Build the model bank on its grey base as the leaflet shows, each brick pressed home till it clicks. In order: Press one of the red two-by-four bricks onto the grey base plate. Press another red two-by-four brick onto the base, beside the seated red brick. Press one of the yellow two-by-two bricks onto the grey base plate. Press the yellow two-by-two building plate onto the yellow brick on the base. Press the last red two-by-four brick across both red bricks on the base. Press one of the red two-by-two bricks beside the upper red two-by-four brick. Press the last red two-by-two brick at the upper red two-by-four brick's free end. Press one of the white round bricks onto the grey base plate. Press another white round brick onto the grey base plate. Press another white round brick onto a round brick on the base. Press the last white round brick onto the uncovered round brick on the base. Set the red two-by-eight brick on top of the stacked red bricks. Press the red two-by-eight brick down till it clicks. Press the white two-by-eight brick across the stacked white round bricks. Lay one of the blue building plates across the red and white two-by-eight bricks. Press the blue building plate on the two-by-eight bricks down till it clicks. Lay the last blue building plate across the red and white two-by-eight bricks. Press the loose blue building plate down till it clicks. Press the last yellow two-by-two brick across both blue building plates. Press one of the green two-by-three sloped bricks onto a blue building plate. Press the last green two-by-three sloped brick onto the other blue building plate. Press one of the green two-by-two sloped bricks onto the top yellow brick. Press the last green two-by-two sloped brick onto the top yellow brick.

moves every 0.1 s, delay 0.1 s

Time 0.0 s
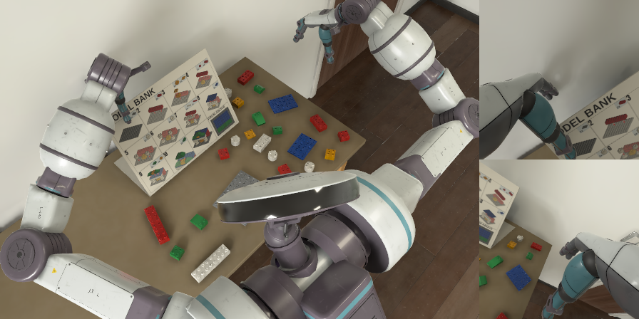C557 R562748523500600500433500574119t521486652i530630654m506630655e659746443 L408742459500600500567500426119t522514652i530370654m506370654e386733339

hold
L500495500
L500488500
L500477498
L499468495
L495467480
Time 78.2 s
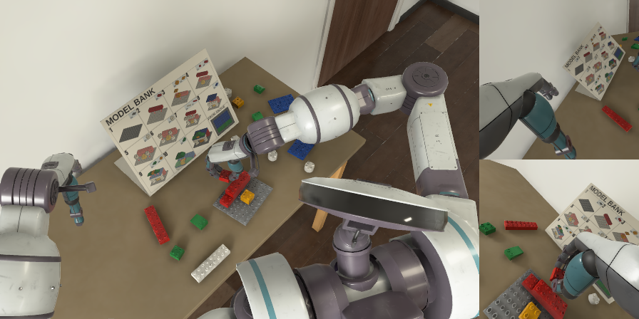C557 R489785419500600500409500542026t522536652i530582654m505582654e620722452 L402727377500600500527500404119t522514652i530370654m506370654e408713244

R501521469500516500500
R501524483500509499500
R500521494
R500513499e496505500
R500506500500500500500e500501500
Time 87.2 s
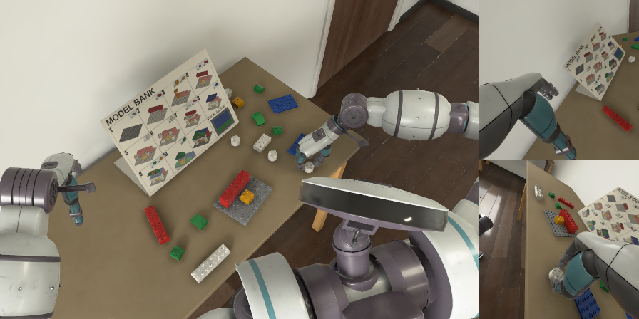C557 R558803445500600500403500477012t521536652i523582654m508554587e690732424 L402727377500600500527500404119t522514652i530370654m506370654e408713244

R497478498m500500496e499489501
R492470494t501508498m500500496e495485504
R480469485m500500496e488485510
R465473473500501500500e476487518
R453480464m500501497e465487525
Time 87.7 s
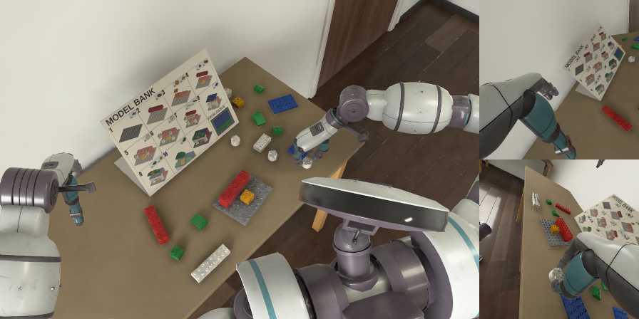C557 R551790439500600500402500478012t521535653i523582654m509554581e686726428 L402727376500600500527500404119t522514652i530370654m506370654e408713244

R448484461500501500500e458488528
R447488460m500502498e454489528
R447491459500501500500t501511498i501489498e448489528
R447495459t502513497i502487497e443490527
R447500459499501501500t502516496i502485496e439494524
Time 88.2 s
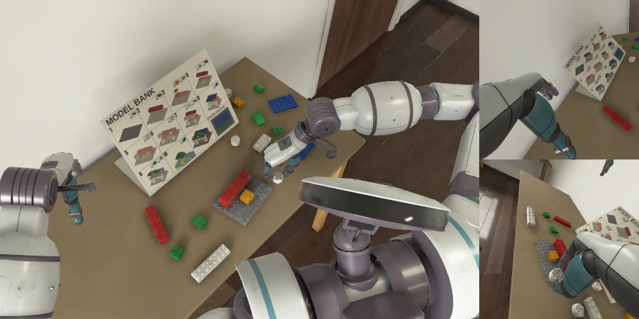C557 R524784419501600500402501479013t521535653i523582655m509556578e661720442 L402727376500600500527500404119t522514652i530370654m506370654e408713244

R447503460t502518495i503483495e437497521
R450509462500501501500t502520494i503481494e437502518
R461519470t502521494i503480494e448510513
R478529484e471518507
R493534495e491523503
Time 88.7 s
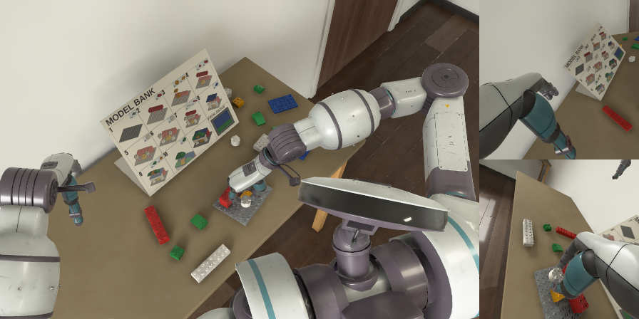C557 R503791403501600500402501481013t521536653i523581654m509556578e634722450 L402728376500600500527500404119t522514652i530370654m506370654e408713244

R500528500e500520501
R501516501e502512500
R500507500t502514496i502486496e502505500
Rt501508498i501492498
hold
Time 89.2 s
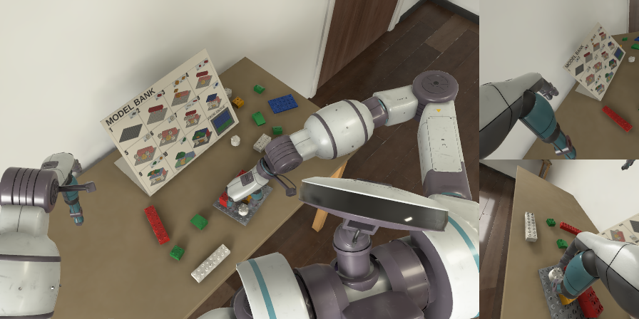C557 R502799403500600500402500481013t521535653i523582654m509556578e633727450 L402727377500600500527500404119t522514652i530370654m506370654e408713244

hold
R500502501500499500500
R500504502500498500500
R500505501
R500504501
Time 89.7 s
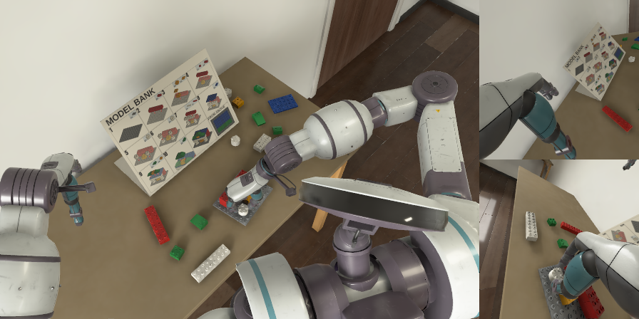C557 R503800404500600500402500479014t521535653i523582654m509556578e633728450 L402727377500600500527500404119t522514652i530370654m506370654e408713244

R500504500
R500504500
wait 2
Rt502511498i502489498
Rt501509498i501491498
Rt502511498i502489498
R500502500t502514496i502486496
